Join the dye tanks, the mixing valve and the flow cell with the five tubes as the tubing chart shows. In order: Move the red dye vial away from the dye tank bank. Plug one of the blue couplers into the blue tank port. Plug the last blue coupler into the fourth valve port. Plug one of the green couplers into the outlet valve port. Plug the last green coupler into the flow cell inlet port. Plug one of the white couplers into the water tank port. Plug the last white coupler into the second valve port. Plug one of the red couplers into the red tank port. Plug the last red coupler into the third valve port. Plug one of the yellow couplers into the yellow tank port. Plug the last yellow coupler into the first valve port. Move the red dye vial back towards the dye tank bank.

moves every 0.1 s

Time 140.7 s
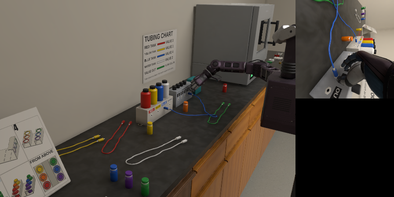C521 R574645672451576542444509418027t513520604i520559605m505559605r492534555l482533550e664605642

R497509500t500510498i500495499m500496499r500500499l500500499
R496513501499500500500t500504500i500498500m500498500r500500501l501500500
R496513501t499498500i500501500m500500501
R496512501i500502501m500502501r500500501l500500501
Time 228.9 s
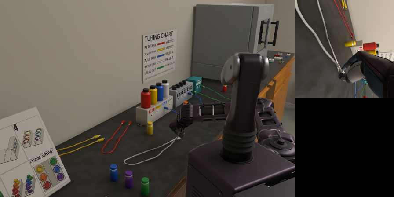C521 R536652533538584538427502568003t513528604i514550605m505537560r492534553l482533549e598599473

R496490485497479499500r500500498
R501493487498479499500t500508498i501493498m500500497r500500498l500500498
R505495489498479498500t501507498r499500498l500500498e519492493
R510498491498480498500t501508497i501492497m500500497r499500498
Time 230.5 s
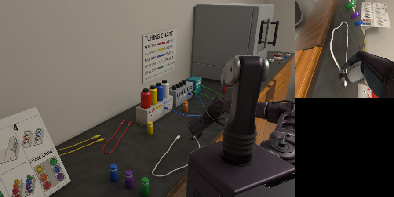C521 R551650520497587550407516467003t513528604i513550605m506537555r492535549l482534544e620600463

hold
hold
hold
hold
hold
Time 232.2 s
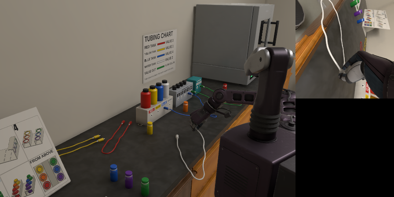C521 R556650544490587549413516454003t513528604i513550605m506537555r492535549l482534544e632600499

B519440534
B520438535
B520438535
B520437536
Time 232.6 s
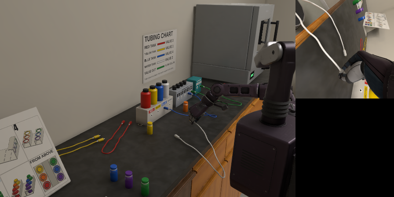C521 R557651565484587547419516444003t513528604i513550605m506537555r492535549l482534544e637600526

B520437536
B519438535
B519440534
R499499498 B518442533
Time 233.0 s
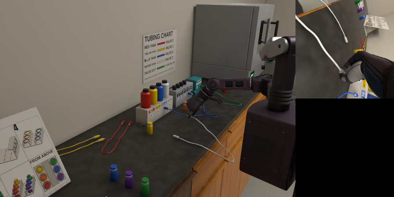C521 R556651584480587545425516436003t513528604i513550605m506537555r492535549l482534544e640600553

B518444532
B516449528
B515453526
B513457524
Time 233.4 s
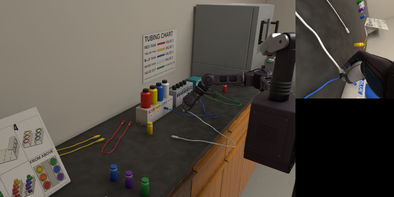C521 R554651598476587544430516430003t513528604i513550605m506537555r492535549l482534544e639600576

B511462522
B509468518
B508473515
B506480511
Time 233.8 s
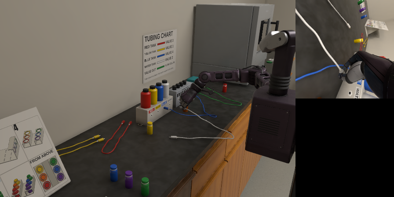C521 R551651610473587542435516426003t513528604i513550605m506537555r492535549l482534544e638600591

B504486508
Rt500507498i501495499 B502493505
hold
hold
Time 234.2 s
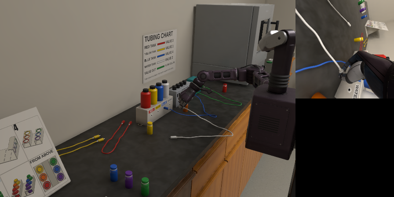C521 R550651612473587542436516425003t512529604i513551606m506537555r492535549l482534544e638600595

hold
hold
hold
hold
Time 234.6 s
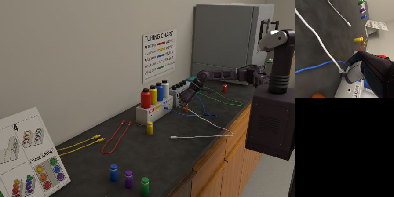C521 R550651612473587542436516425003t512529604i513551606m506537555r492535549l482534544e638600595

hold
R497499505500497500500
R493499513501495499500
R487500519501494499500
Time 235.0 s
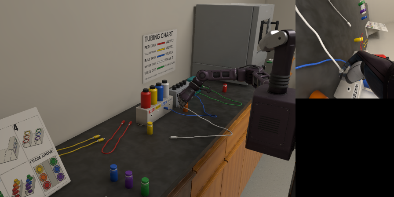C521 R549650614472587541438516423003t512529604i513551606m506537555r492535549l482534544e636600595

R483502520501494499500
R483503516
R486503511t501506498i501492498
R492501505i501493498
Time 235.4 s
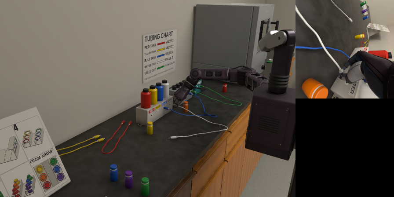C521 R543652621470587540443517420003t512529604i513551606m506537555r492535549l482534544e626602595

hold
hold
hold
hold
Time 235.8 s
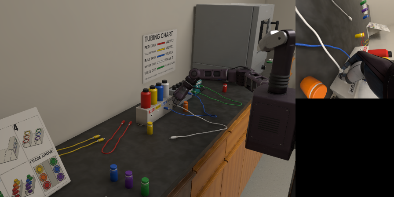C521 R542652622470587540443517420003t513529604i514550606m506537555r492535549l482534544e625602595

R499500500500499499500
R497500501499498498500
R495500501498497498500
R495499501499497498500
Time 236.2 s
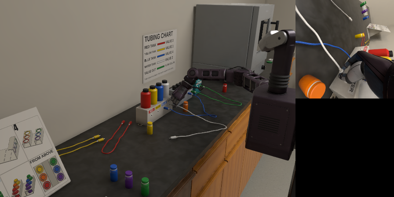C521 R541652623471588538445517418003t513529604i514550606m506537555r492535549l482534544e622602595

R495499502499498498500
R495499503
R495500503
R495499502
